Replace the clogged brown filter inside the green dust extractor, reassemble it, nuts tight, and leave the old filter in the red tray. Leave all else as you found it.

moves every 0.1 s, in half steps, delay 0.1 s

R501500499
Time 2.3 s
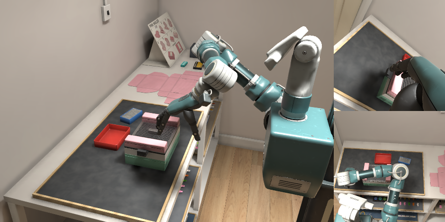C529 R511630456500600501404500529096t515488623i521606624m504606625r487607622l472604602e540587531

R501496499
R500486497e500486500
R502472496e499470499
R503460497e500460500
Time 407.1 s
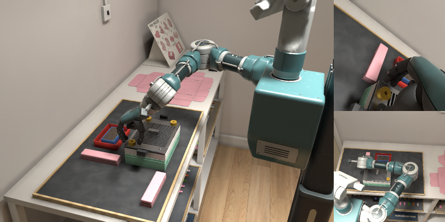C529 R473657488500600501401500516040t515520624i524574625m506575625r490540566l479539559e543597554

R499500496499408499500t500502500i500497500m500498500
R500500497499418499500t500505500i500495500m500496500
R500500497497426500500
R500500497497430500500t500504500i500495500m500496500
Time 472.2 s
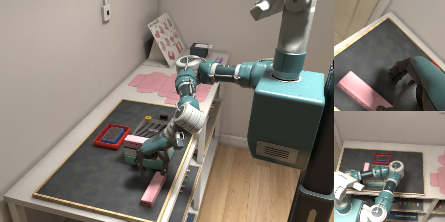C529 R493666452500600500403500523047t515516624i523578625m506578625r490541566l479539560e522613528

R502518490500512500500
hold
hold
hold
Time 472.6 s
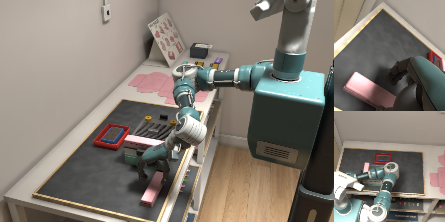C529 R493670450500600500405500530047t515516624i523578625m506578625r490541566l479539560e521615525

R501508499
R504518499e501502501
R503524500
R501524499t500502500i500498500m500498500
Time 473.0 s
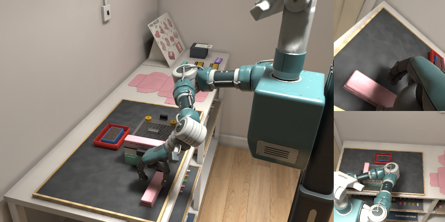C529 R493672450500600500405500530047t515516624i523578625m506578625r490541566l479539560e521616525

R501522499t500506500i500497500m500497500r500500499l500500499
R500516497t500502500i500498500m500498500r500499500l500501500
R500510497t500507499i500496499m500496499r500500499l500501499
Rt500498500i501500500m500501500r500500501l500500501
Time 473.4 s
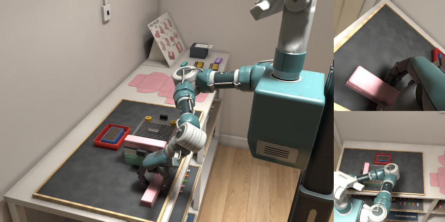C529 R493676450500600500405500530041t515519624i523576625m506576625r490540566l479539559e522618525

Rt500498500i500501500m500501500
Rt500501500i500499500m500498500
Rt500504500i500496500m500495500
Rl500500499
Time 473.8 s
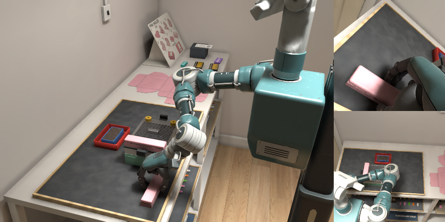C529 R493677450500600500405500530039t515520624i524574625m506574625r490540567l479539560e522618525

Rt500504500i500496500m500496500
Rt500499500i500496500m500501500
Rt500503500i500499500m500498500r500500499
Rt501512497i499496499m500495498r500500497l501500498
Rt502522495i499492498m500490497
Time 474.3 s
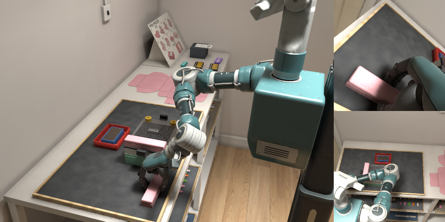C529 R493677450500600500405500530034t515522624i524571625m506571625r490540566l478539559e522618525

R501498499t502522494i499490498m499490497r500500497l501501497
R501492499t501522494i499489498m499489497r500500497
R501484499i499488497m499488496r500500497l501500498
R500476497r500500497l500500498
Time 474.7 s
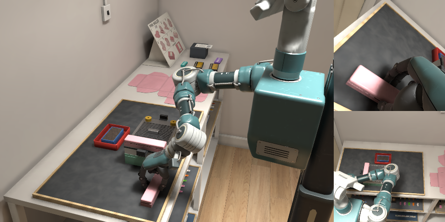C529 R493676450500600500405500530031t515525624i524570625m506570625r490540562l479540556e522618525

R500472497r500500497l500500498
R501480499
R501492499r500501497l500501498
hold
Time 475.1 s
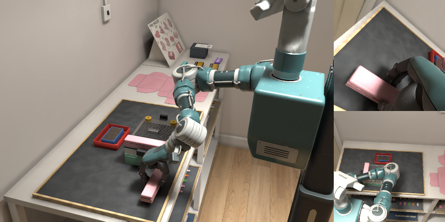C529 R493671450500600500405500530031t515524624i524570625m506570625r491540559l479540554e522616525

hold
R501482499r499501499l500501498
R501462499e496476501
R501442499e493460501
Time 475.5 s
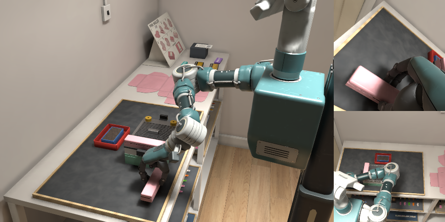C529 R493670450500600500405500530031t515524624i524570625m506570625r490541557l479541552e521615525

R501424501501498499500r500501499
R502408520501486499500
R504406543500474500500
R505430569500458500500
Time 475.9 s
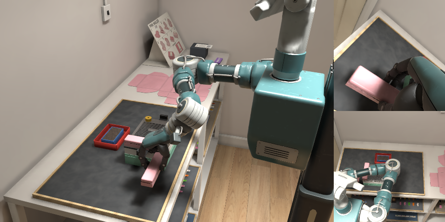C529 R493651453500600500403500523030t515524624i524570625m506570625r490542556l478541551e524603533

R506460591500446500500
R506484602499438499500e632492631
R507496603500436497500
R507500601501436499500
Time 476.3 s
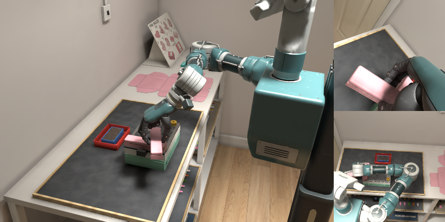C529 R494644471501600500401501488030t515524624i524570625m506570625r490542556l478541551e542600554

R506502596500438500500
R504502595500440500500
R504502595500442500500
R503504591500442500500
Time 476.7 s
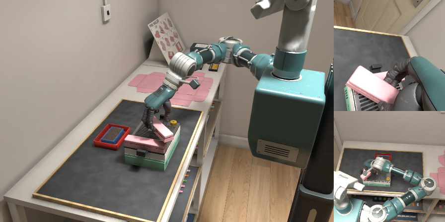C529 R496644496501600500419501441030t515524624i524570625m506570625r490542556l478541551e573601570

R505508586500444500500
R506508577500450500500
R507508568500454500500
R504508557500460500500
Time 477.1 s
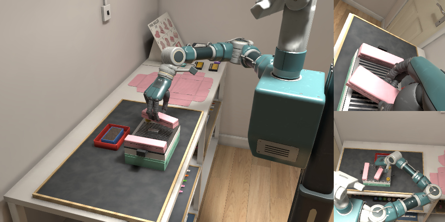C529 R496645514501600500448500415030t515524624i524570625m506570625r490542556l478541551e579603571

R503510547500466500500
R503514535501474499500
R502518526501484499500
R502516514500490500500
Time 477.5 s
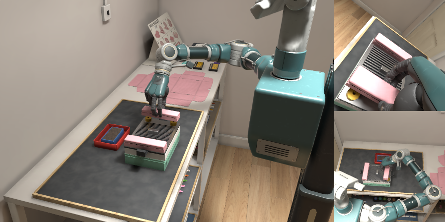C529 R497648525501600500468500405030t515524624i524570625m506570625r490542556l478541551e578605571

R501510504
R501504499
R500500497503500500500
hold
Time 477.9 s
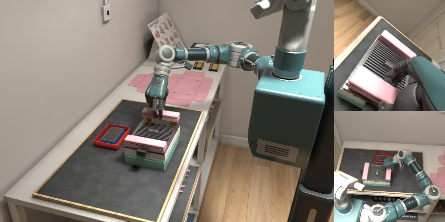C529 R497650526501600499471500404030t515524624i524570625m506570625r490542556l478541551e578606571

hold
R502504496
R502508496
R501508499
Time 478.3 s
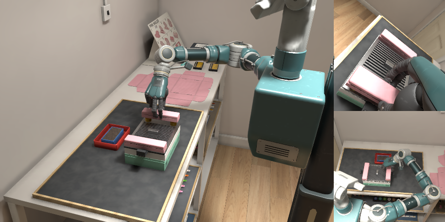C529 R497651526501600500471501404030t515524624i524570625m506570625r490542556l478541551e578606571

R501508499
R500508497
R502506496
R502504496
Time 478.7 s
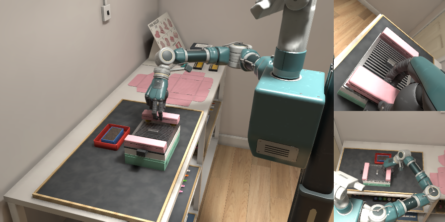C529 R497653526501600500471501404030t515524624i524570625m506570625r490542556l478541551e578607570

R501504499
R501502499
hold
hold
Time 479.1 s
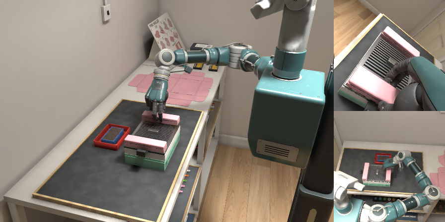C529 R497654526501600500471501404030t515524624i524570625m506570625r490542556l478541551e578607570

R500502497t503522494m500489497r500501499
R500508497
R503510497
R503506497e501496501
R500502497
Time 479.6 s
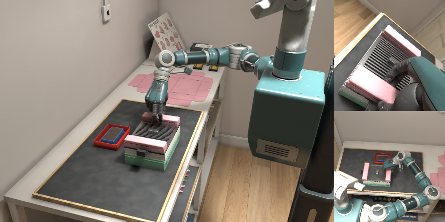C529 R497656526501600500471501404030t516524624i524570625m506570625r490543556l478541551e578607571

R500500497
hold
hold
Rt501512498i499494499m500495499
Rt499500500i500499500m500499500
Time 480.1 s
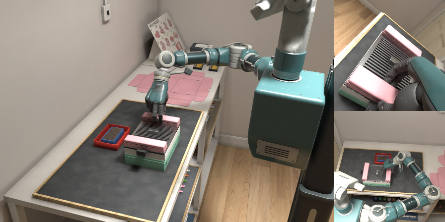C529 R497656526501600500471501404031t516524624i524570625m506570625r490543556l478541551e578607571

Rt500499500i500501500m500501500
Rt500499500i500502500m500502500
Rt500499500i500503500m500503500
Rt500498500i500503500m500503500
Rt500494500i500505500m500505500r500498504l500499503
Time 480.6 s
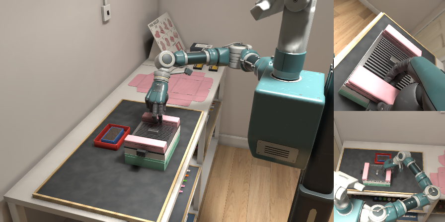C529 R497656526501600500471501404036t516521625i524572625m506572625r490543556l478541551e578607571

Rt500495500
Rm500503500r500498507l501498506
Rl500499503
Rr500500504
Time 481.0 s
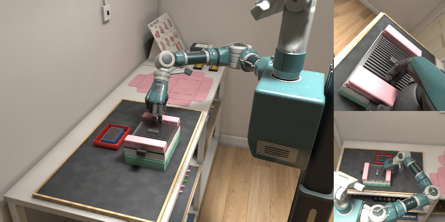C529 R497656526501600500471501404045t515517625i524577625m507577626r490541562l479539556e578607571

Rt499498500r500500502l500500502
R501494499r500500502
R501482499r500500502
R506468500t499493500i500505500m500505500l500500502
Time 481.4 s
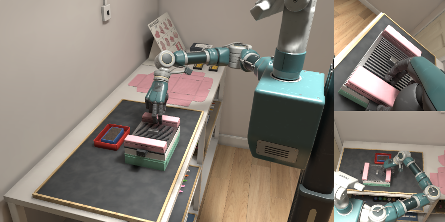C529 R497654526501600500471501404046t515516625i524577625m507577626r490541565l478539558e578607571

R514458506t500490500i500511500m500511500
R522450512t500488500i500513500m500513500
R526442516l501500501
R529438516
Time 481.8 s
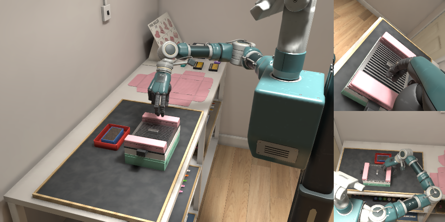C529 R501644529501600500471501404070t515504625i524590625m507590626r490541566l478539559e582603572

R529436516
R529436516e524474505
R528436518
R525442515
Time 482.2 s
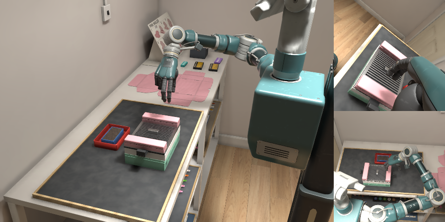C529 R507632533501600500471501404073t515503625i524591625m507591626r490541566l479539560e586600572

R518456510
R511474506
R506488500
hold
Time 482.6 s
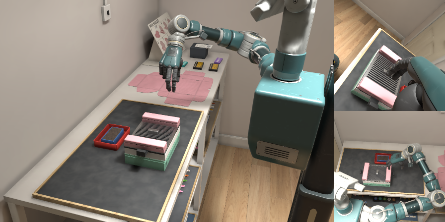C529 R510623535501600500471500404073t515503625i524591625m507591626r490541566l479539560e589597573

hold
hold
hold
hold
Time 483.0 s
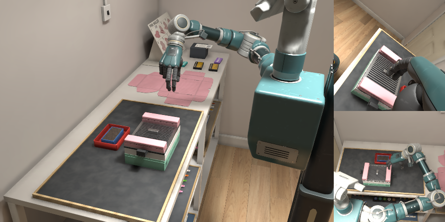C529 R510623535501600500471500404073t515503625i524591625m507591626r490541566l479539560e589597573

R502500496
hold
hold
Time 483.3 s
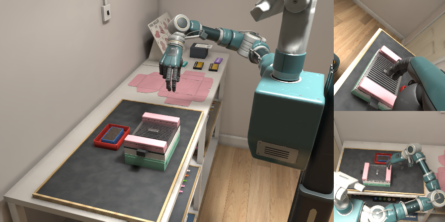C529 R510623535501600500471500404073t515503625i524591625m507591626r490541566l479539560e589597573

hold
hold
hold
hold
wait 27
done
